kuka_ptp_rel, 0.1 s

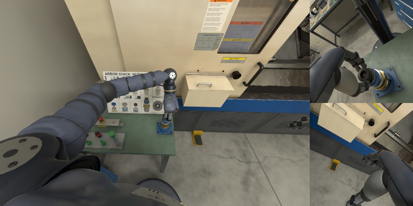R joints 5 67 19 130 71 -89 22, 423 -360 345, 0 0 -100, 98 17 0, 96, tips 15 -12 123, 21 106 124, 4 106 125, -13 107 122, -28 104 102. L joints 66 25 -75 74 104 -99 -106, 480 101 164, 1 -1 -100, 90 43 0, 30, tips 15 -24 124, 25 -69 126, 6 -69 126, -10 -43 56, -22 -42 51. Torso joints 853. Base. Head 22 50. Camera 122 28 700, 60 24 -77, 37 -93 0

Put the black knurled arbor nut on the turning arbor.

R: PTP_REL {A1 -0.10, A2 -0.06, A3 0.14, A4 -0.02, A5 0.00, A6 -0.03, A7 -0.08}
L: PTP_REL {A1 -1.96, A2 3.46, A3 1.82, A4 4.47, A5 -1.07, A6 6.37, A7 10.05}
L: GRIP(35.3)
L: SET_index({index_x -0.9, index_y -2.0, index_z 0.1})
